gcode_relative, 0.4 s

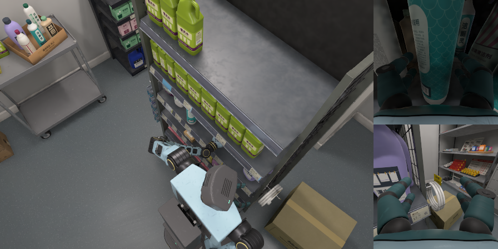R 289 -56 106, 86 -51 0, -51 -86 1, 90, tips 19 -53 131, 19 53 131, -19 53 131, -19 -53 131. L 501 287 95, 100 0 0, 0 -100 0, 82, tips 19 49 131, 19 -49 131, -19 -49 131, -19 49 131. Base. Camera -169 -183 1655, 28 39 -88, 78 -62 -3

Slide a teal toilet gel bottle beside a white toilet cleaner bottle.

T1 G91 G1 X0.0 Y0.0 Z0.0 A0.0 B0.0 C0.0 S89.4
T2 G91 G1 X1.4 Y0.2 Z0.2 A0.1 B-0.3 C-0.1 S74.8
T2 M100 (thumb) 0.0 -5.0 -1.0
T2 M100 (index) 0.0 7.1 0.1
T2 M100 (middle) 0.0 5.6 0.2
T2 M100 (ring) 0.0 -5.7 0.2
